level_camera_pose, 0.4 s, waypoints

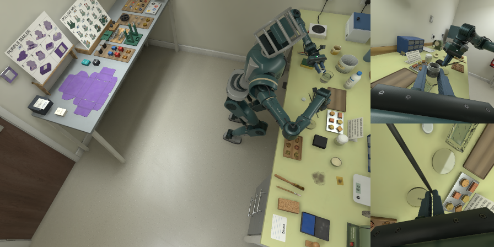R 760 1293 744, 24 97 3, 90 -24 36, 5. L 827 1209 1004, 11 6 -99, -99 0 -11, 24. Base. Camera 2184, -7 88 47, 100 8 0
R690823436524597503590476536005 L707802501511506401401500489024 B500500500

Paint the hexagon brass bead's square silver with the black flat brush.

R688822432519595524596477515000 L707802501511506401401500489000
